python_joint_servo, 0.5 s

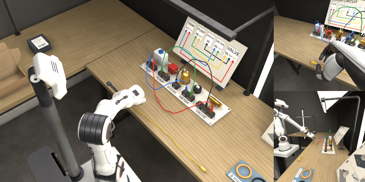R joints -42 -13 144 -28 7 69, 390 351 47, -7 45 -89, 99 12 -2, 9, tips 24 45 155, 25 89 157, 8 61 105, -14 57 94, -30 55 84. Torso joints 429. Base. Camera -172 -608 1373, 36 55 -75, 81 -58 -3
arm.servo_j([-0.739, -0.223, 2.510, -0.489, 0.117, 1.200])
arm.gripper.move(0.009)
arm.move_thumb(0.024, 0.045, 0.155)
arm.move_index(0.025, 0.089, 0.157)
arm.move_middle(0.008, 0.061, 0.105)
arm.move_ring(-0.014, 0.057, 0.094)
arm.move_little(-0.030, 0.055, 0.084)
torso.move(0.429)
base.move(0.000, 0.000, 0.000)

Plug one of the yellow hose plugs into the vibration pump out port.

arm.servo_j([-0.739, -0.207, 2.506, -0.523, 0.121, 1.235])
arm.move_thumb(0.025, 0.044, 0.155)
arm.move_index(0.025, 0.089, 0.156)
